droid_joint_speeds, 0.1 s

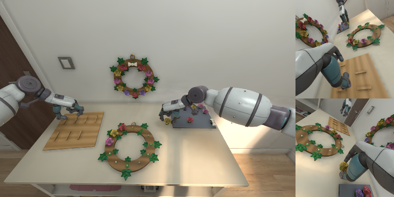R joints 89 50 -81 99 93 -47 -29, 707 -123 99, 2 5 -100, 35 94 5, 23, tips 21 28 153, 22 89 155, 9 54 91. L joints 68 65 -45 86 104 -72 -60, 693 439 142, 0 0 -100, -35 94 0, 31, tips 24 -23 135, 24 -93 136, 8 -55 93. Torso joints 491. Base. Head 0 38. Camera 195 0 669, 79 0 -62, 0 -100 0

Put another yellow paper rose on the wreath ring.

[0.06, -0.24, -0.16, 0.34, -0.61, 0.08, 0.84, 0.81, 0.000, 0.000, 0.000, 0.000, 0.000, 0.000, 0.000, 0.000, 0.000, 0.01, 0.00, 0.00, -0.01, 0.00, -0.01, 0.00, 0.74, 0.000, 0.000, 0.000, 0.000, 0.000, 0.000, 0.000, 0.000, 0.000, -0.004, 0.000, 0.000, 0.00, 0.00, 0.00]
